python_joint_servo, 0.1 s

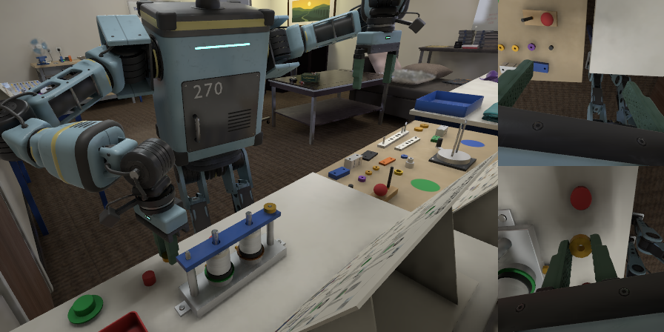R joints 72 57 -76 105 73 -84 -62, 427 -311 47, 0 0 -100, -95 -32 0, 24. L joints 125 60 -96 113 107 -99 54, 394 298 313, 0 0 -100, 0 -100 0, 110. Torso joints 505. Base. Camera 900 -379 462, -78 44 -45, 51 86 -4
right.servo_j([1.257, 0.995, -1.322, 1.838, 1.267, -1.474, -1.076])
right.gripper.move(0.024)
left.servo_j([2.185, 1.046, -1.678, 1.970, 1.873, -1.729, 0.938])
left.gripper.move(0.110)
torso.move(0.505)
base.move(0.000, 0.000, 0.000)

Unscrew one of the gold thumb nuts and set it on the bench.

right.servo_j([1.223, 0.994, -1.334, 1.828, 1.241, -1.439, -0.948])
right.gripper.move(0.000)
left.servo_j([2.182, 1.044, -1.680, 1.968, 1.871, -1.727, 0.937])
